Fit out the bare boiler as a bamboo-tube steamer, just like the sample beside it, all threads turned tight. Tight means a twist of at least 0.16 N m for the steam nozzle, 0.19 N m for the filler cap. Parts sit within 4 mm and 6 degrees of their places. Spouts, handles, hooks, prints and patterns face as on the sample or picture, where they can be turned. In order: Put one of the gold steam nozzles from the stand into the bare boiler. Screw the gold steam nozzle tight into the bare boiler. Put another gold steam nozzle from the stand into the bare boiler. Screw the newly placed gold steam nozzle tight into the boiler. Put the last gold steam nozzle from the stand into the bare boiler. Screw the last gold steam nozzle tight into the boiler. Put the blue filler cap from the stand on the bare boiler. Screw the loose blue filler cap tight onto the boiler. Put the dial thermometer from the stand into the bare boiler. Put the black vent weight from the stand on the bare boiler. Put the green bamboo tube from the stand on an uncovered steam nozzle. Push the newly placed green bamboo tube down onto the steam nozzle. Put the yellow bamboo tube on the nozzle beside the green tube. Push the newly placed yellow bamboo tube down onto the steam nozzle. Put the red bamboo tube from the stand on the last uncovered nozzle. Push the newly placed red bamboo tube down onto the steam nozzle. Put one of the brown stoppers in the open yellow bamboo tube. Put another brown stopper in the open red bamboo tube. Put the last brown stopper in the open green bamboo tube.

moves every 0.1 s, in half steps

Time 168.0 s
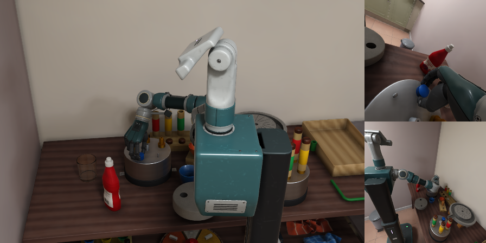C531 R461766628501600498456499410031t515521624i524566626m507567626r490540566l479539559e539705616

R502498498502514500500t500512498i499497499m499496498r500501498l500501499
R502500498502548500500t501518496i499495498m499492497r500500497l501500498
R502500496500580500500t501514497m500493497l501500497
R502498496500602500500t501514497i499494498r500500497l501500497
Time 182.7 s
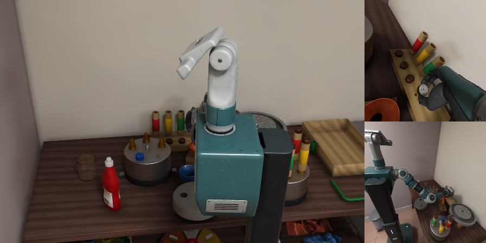C531 R516776690500600498435501576026t515526624i524567625m506566625r490542557l479541552e561722597

R444432445502486500500
R435436435500484500500
R431440433500484502500
R431442433500484500500
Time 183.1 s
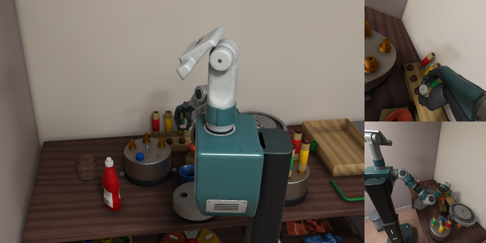C531 R504763678500600499427501569026t515526624i524567625m506566625r490542556l478541551e565722594

R431442433500484500500
R431442433500484500500
R431442433500484502500
R431442431498484502500
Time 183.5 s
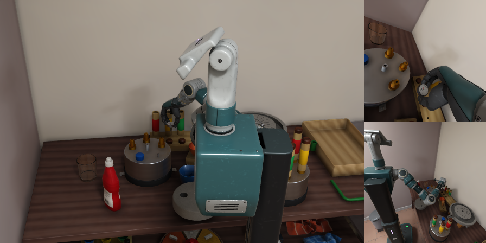C531 R491751665500600500420500560026t515526624i524567625m506566625r490542556l478541551e566721594

R431442431498484500500
R431440433500484500500
R429446433500484500500e483482527
R427456429500482500500e479482529
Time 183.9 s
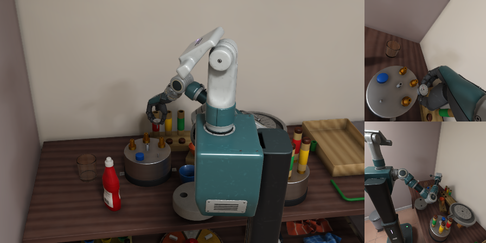C531 R477740652500600500414500551026t515526624i524567625m506566625r490542556l478541551e564719598

R437490437500482500500e481492519
R452532452500482502500
R473558473500486500500
R489554487
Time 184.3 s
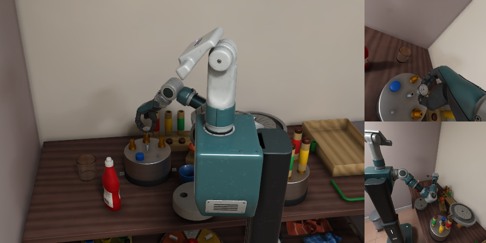C531 R468746644500600500409500541026t515526624i524567625m506566625r490542556l478541551e561719600

R498536496m500492497r500501499l500501500
R502516498500500502500t500514496
hold
R500498498
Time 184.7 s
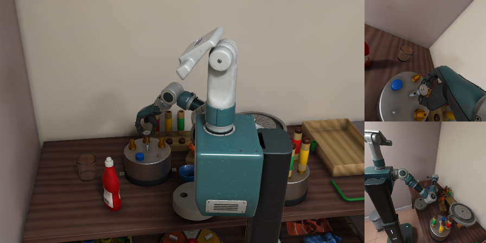C531 R468750644500600500409500541026t515526624i524567625m506566625r490543556l478542551e561720598

hold
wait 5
R500506498500502500500
R502516496
R502520496
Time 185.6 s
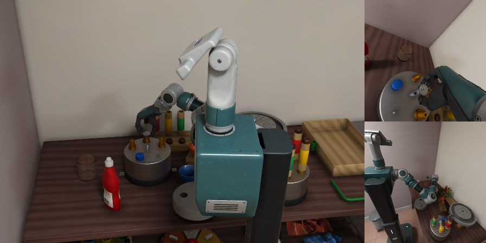C531 R468751644500600500409500542026t515526624i524567625m506566625r490543556l478542551e562721598

R500518496500502500500
R500516498
R500516498
hold
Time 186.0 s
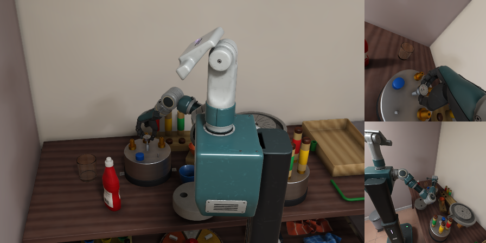C531 R468755643500600500410500543026t515526624i524567625m506566625r490543556l478542551e562722596

hold
hold
R500512498
R500522498
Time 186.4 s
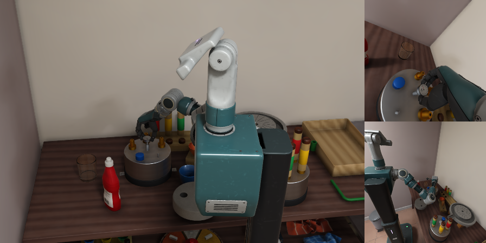C531 R468757643500600500410500543026t515526624i524567625m506566625r490543556l478542551e562723596

R500526498t502514497
R500518498t501510498i499495499m499494498
R500510498t500504499i500498499m500498499
R500504498500502500500t499500500i500501500m500501500
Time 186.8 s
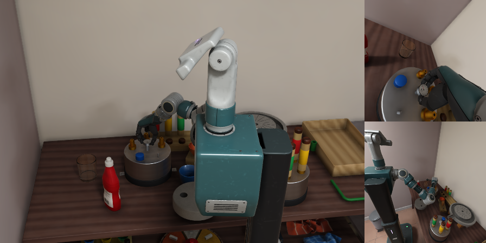C531 R468760644500600500410500543027t515525624i524568625m506567625r490543556l478542551e562724595

Rt500499500i500502500m501502500
Rt500498500i500502500m500502500
Rt500498500i500502500m500502500
Rt500495500i500505500m500507500r500499501l500499501
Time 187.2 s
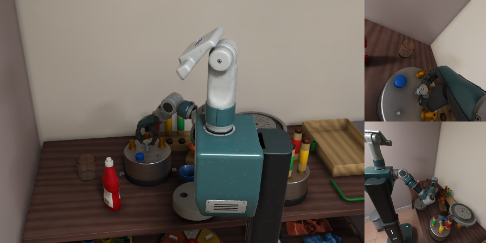C531 R468760644500600500410500544032t514523624i524570625m506570625r490543556l478542551e562724595

Rr500499502l500500503
Ri500504500r500498506l500499504
Rr500499504l501498506
R500488498t501499500r500498504
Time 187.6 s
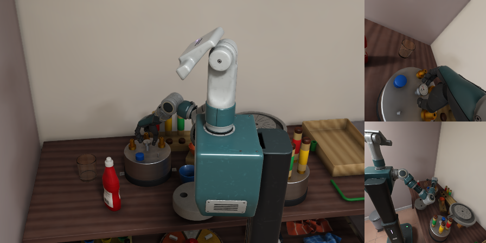C531 R468760644500600500410500544041t514519624i524575625m507575626r490541561l478540556e562724595

R500470496502502500500r500498503l501500502
R502450498506508496500t501502500m500499500r500500505l501499502
R504436500512516493500t500507499i499497500m500496499r500501502
R512438505519524489500t500501500i499500500m500499500r500501502
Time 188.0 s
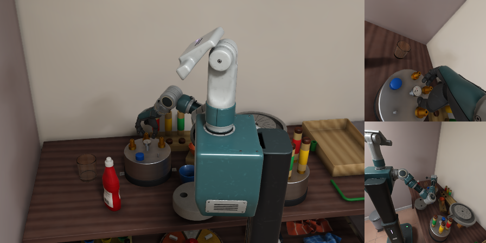C531 R469750644503600505413500550036t515523624i523574625m507573625r490540565l479539559e562722597

R519450513521526485500t500506499i500497500m500497499r500501500
R533468522521528483500t500498500i500499500m499500500r500500501
R543486532521528483500
R552502538521528483500t500497501m500500501e512486503
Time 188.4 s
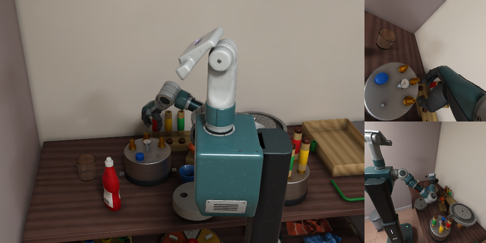C531 R477745650516597518425501566036t515522624i523573625m506573625r490540566l479539559e562719599

R558516545519526481500
R564522549517526479500
R566526551517528479500
R564526551517528479500
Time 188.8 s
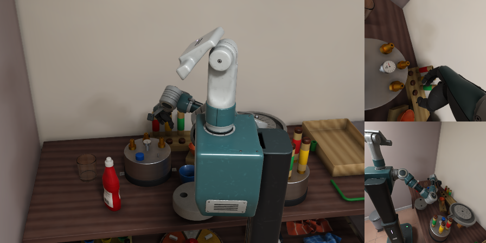C531 R490749661534591524439502579037t515521625i523573625m506572626r490540566l479539559e564718598

R564528551515528477500
R564526551513528477500
R564526553513528475500e491486516
R564526553513526475500e487484519
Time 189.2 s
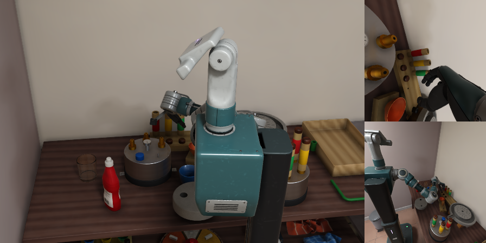C531 R504755671553581524456503590037t515521625i523573625m506572626r490540566l479539559e564716600

R564526553511526474500e483486521
R566528553509526474500e477490521
R564528553509528474500e469490525
R564528553507528472500
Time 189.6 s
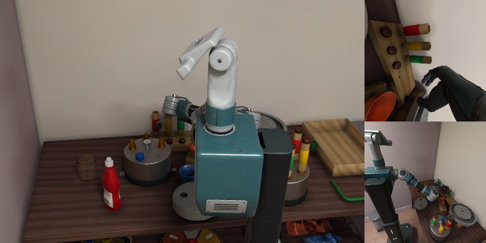C531 R518760682571569517474503597037t515521625i523573625m506572626r490540566l479539559e560714604

R564530553505526472500
R564538551503526472500
R564552545503526474500
R560564537503526474500
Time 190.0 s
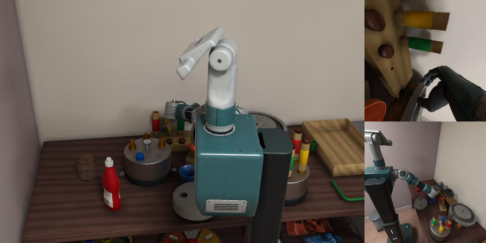C531 R531768692584554503493505600037t515521625i523573625m506572626r490540566l479539559e550713609

R555574525501522476500
R541568512501516482500
R528554503500510490500
R514534497500504496500
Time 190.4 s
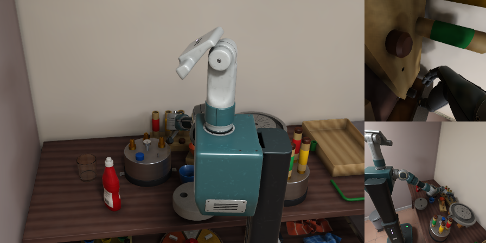C531 R539780695590543494505505600037t515521625i523573625m506572626r490540566l479539559e536718610

R506516494
hold
hold
hold
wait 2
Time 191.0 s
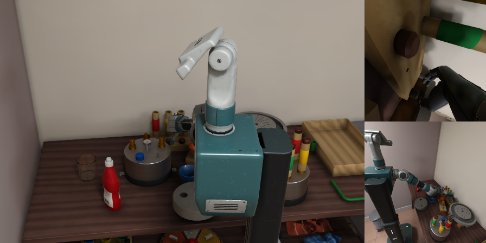C531 R539782694590543494504505600037t515521625i523573625m506572626r490540566l479539559e534719609

R502496496
R504496496
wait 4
R500498496
hold
hold
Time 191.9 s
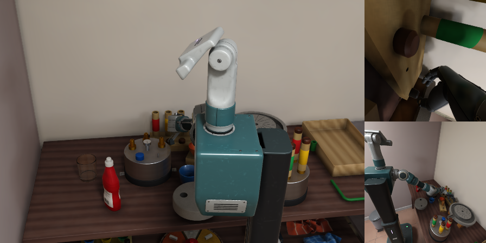C531 R540782694590543494504505600037t515521625i523573625m506572626r490540566l479539559e534719609

hold
R518506495
R536514494
R548520494
R546518494
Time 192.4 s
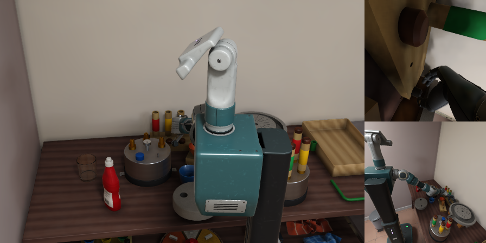C531 R545784694590543494504505600037t515521625i523573625m506572626r490540566l479539559e537720609

R536516494
R526510493502500498500t500503500i500498501m500496500
Rt500506500i500496501m500494500
R504498496500502500500i500495500m500494500
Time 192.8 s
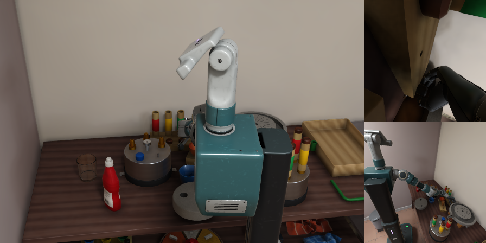C531 R551787694590543494505504600032t515524625i523571626m506569626r490540566l479539559e539720608

Rt500505500i500493500m500494500
Rt500505500i500493500m500494500
Rt499500500i500494500m500499500
Rt500504499i500498499m500498499
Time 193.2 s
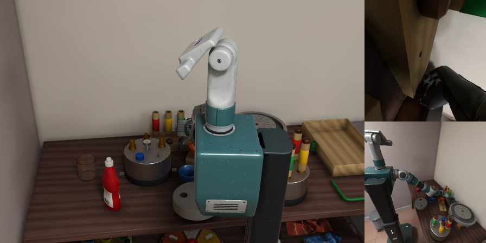C531 R551787694590543493505504600024t515526625i524565626m506564626r490540566l479539559e538720608

Rt501511497i500497498m500496498r500500498l500501499
Rt502517495i499495498m500493497r500500497l501500497
Ri499494498
Ri499492498m499492497r500500497l501500497
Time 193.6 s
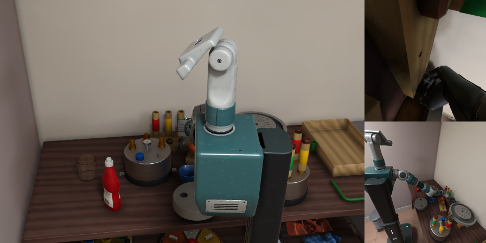C531 R551787694590543493505504600021t515528624i524565625m507564626r490540563l479539557e538720608

Rr500500497
Rl500500498
Rr500500497l500500498
hold
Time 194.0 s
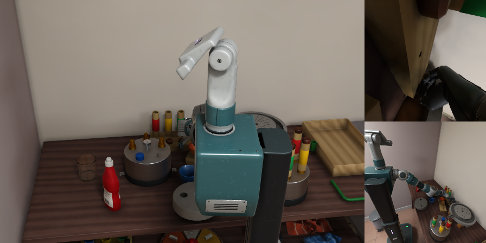C531 R551787694590543493505504600021t515528624i524564625m506564625r490540560l479539554e538720608

Ri499493498r500501497l500501498
R492492498
R478484497
R464470498r499501499l500501499
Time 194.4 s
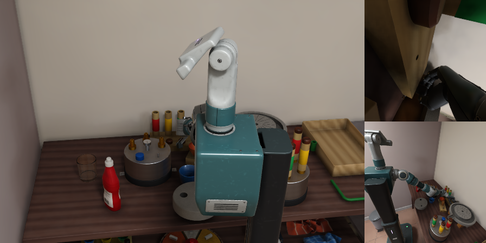C531 R548785694590543493505504600021t515528624i524564625m506564625r490541558l479540552e538720608

R456458498
R464440496500498500500
R482418489500494500500r500501499l500501499
R501410478500484500500
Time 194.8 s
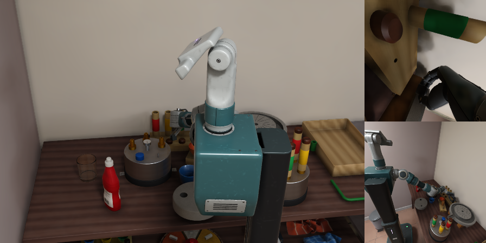C531 R542772694590543496502504600021t515528624i524564625m506564625r490542557l478541551e542716610

R512418463500472500500e611472475
R510436450500464500500
R495446444502462500500
R467458438502460500500e570508451
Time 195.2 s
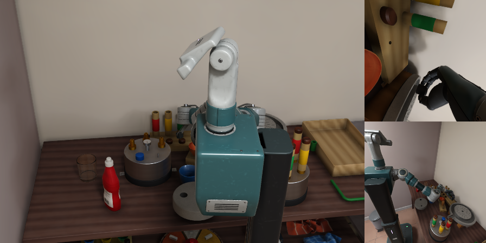C531 R543760685588544519478503597021t515528624i524564625m506564625r490542556l478542551e565710603

R441470429500460500500e547538442
R425478424500462500500e530540447
R420480422500462500500e520536453
R420482422500460500500e518522465
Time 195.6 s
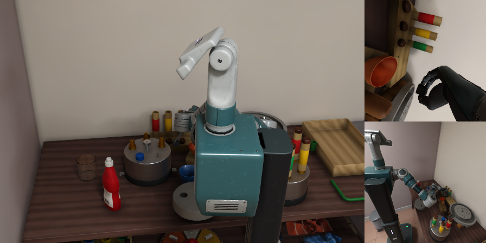C531 R528755672579545542452503588021t515528624i524564625m506564625r490542556l478542551e573716593

R420484422500460500500e517514473
R421482424502460500500e511518470
R421484424502460500500e509516474
R421482424500460500500
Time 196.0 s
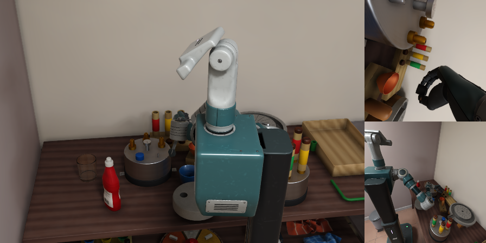C531 R512752658564545563429502571021t515528624i524564625m506564625r490542556l478542551e576720586

R421482424500460500500
R421482424500460500500
R421482424500460500500
R423482426500460500500e497486516
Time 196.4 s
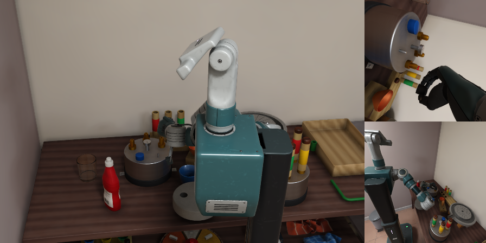C531 R495748644544545578413502549021t515528624i524564625m506564625r490542556l478542551e577719586

R425484428500460502500e495484520
R437494437500462500500e501488512
R450508448500462500500e511500488
R466522462500460500500e525502469
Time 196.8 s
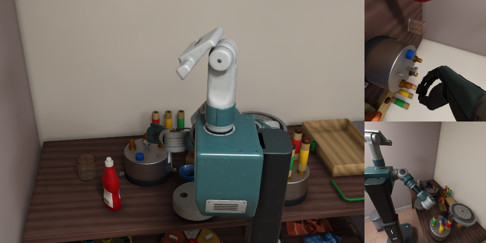C531 R482748633522545587403502523021t515528624i524564625m506564625r490542556l478542551e577717588

R481536475500460500500e538500458
R493544486500464500500e536494462
R500546492500472500500
R500534496500482500500
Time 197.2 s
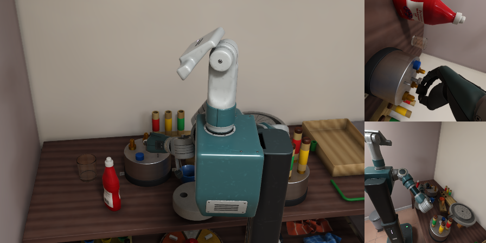C531 R480756630502544590400501501021t515528624i524564625m506564625r490542556l478542551e583717581

hold
hold
hold
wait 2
R498500500
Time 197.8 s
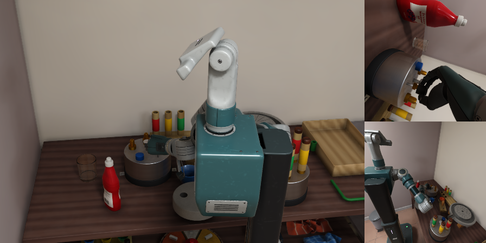C531 R480757630500545589400501499021t515528624i524564625m506564625r490542556l478542551e584716580

R496500502
hold
hold
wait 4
R500508496500500502500t502515496i498492498m500493497r500501499
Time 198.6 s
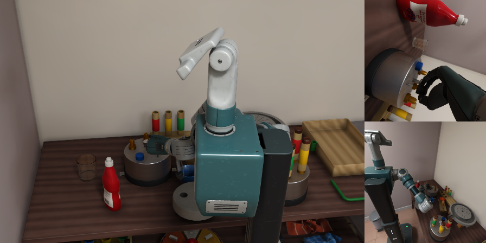C531 R480757631500545589400501499021t515528624i524564625m506564625r490542556l478542551e584716580

R500516496500500504500
R500520496
R500518498
R498518498
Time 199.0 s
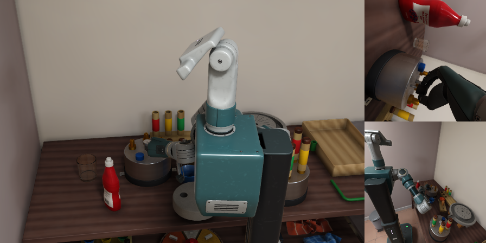C531 R480761630499545589400500500021t516528624i523564625m506563625r490543556l478542551e584719577

R498516498
R498510498
hold
hold
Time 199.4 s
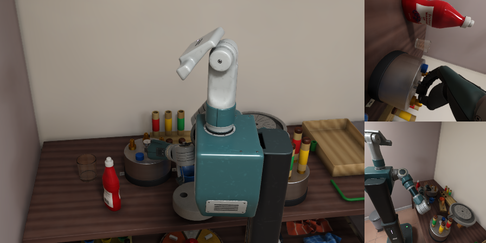C531 R480763630499545589400500499021t516528624i523564625m506563625r490543556l478542551e583720576

hold
R500506498
R500514498
R498516498
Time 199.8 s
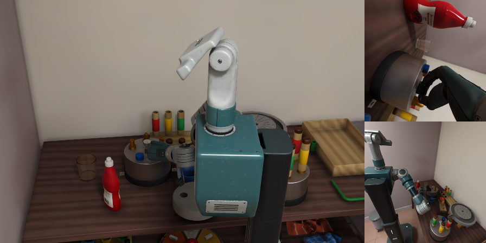C531 R480765630499545589400500499021t516528624i523564625m506563625r490543556l478542551e583721575

R498514498t501511497i500494498m500495498
R498508498500502500500t500504499i500498499m500498499
Rt500499500i500501500m500501500
Rt501499500i499502500m500501500
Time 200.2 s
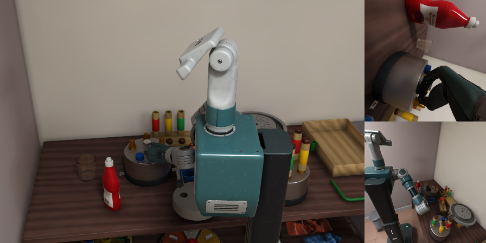C531 R479766630500545589400500500024t515526624i523565625m506565625r490543556l478542551e582723574

Rt501498500i500502500m500502500
Rt501498500i500503500m500502500
Rt500495500i500506500m500507500r500499502l500499501
Ri500505500
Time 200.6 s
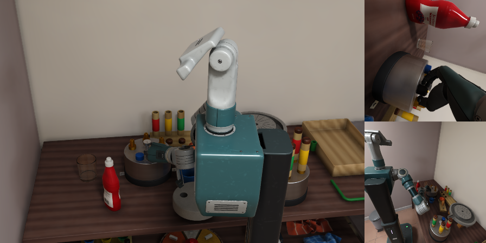C531 R480766630500545589400500500032t516523624i523570625m506570625r490542556l478541551e582723574

Rr500500505l501498505
Ri501501500r500499504l501499503
R499494488r500499507l501499506
R499486472
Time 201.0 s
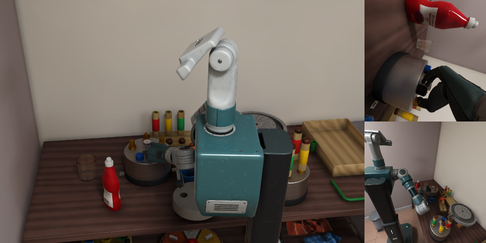C531 R480766629500545589400500500036t515521624i524572625m506572626r490541563l479539557e582723574

R498476458498504500500r500499504l500499504
R498470456492510500500r500500502l500500502e498500500
R496468462486518501500t500498500i500503500m500502500e490506510
R497468472480524503500e479514515
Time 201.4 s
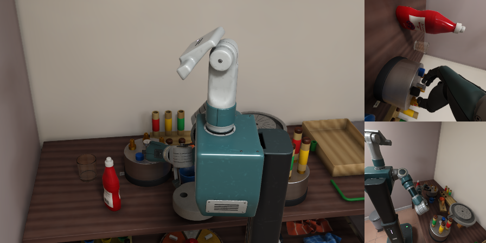C531 R480760621507551586400499509039t515520624i524573625m506573626r490541566l479539560e582723573

R497468482476528503500m500502500e471524513
R499468488474530503500
R500470492474530505500
R502474498474530507500
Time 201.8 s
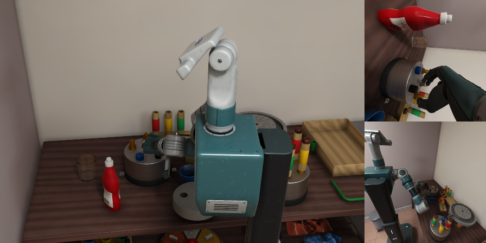C531 R480755619521566572404500529041t515519624i524575625m506575626r490541566l479539560e576728575

R504476504476530509500
R506478508476530509500
R509482512475530511500
R511484519475530513500
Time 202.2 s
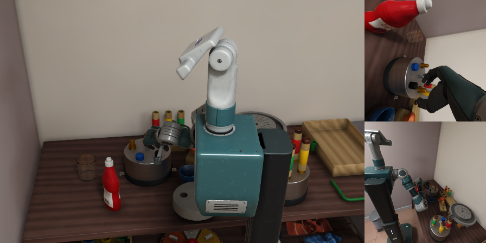C531 R482751620529579554412500548041t515519624i524575625m506575626r490541566l479539560e569734575

R513488527477530513500
R514490533479530513500
R516494539479530515500
R520496545479530517500
